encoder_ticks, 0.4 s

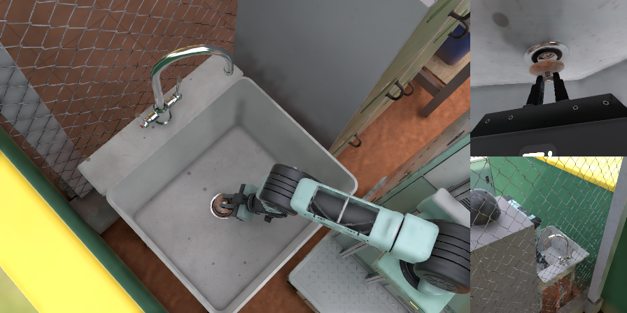R joints 71 101 -9 86 -16 -54 9, 364 -619 600, 35 -61 -71, 87 50 0, 19. Torso joints 786. Camera 684 -379 2271, -26 -19 -95, -71 70 6
2855,3196,1949,3030,1870,1436,2149,19,786

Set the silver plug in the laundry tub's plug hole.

2855,3212,1950,3012,1873,1438,2148,0,786
